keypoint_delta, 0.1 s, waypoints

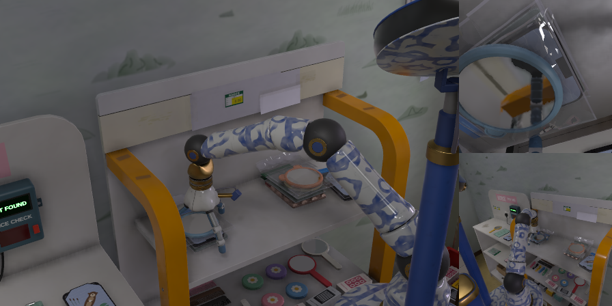R -86 927 1305, 0 100 1, -48 1 -88, 142, tips 0 -99 134, 85 49 136, -85 49 136. Base. Camera 950, -1 47 88, 100 2 0

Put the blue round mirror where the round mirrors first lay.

R500501500498499496503499504t500500501i497498503m503498503 B500500500
